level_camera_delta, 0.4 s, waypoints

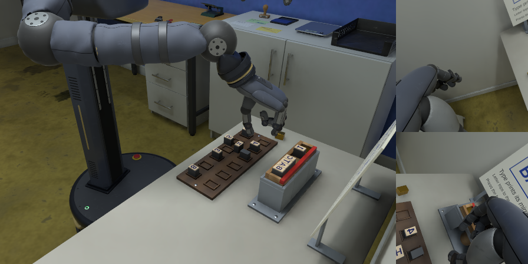R 138 371 580, 0 100 -1, 100 0 -3, 21, tips 14 22 124, 15 73 125, 6 43 74, -10 40 66, -21 39 60. L 177 165 905, 0 100 0, -92 0 40, 96, tips 15 12 123, 21 -106 124, 4 -106 125, -13 -107 122, -28 -104 102. Base. Camera 481, 0 54 84, 100 0 0

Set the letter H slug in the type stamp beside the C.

R476526542501446500501t500500500i500500500m500500500r500500500l500500500 L500500500500500500500
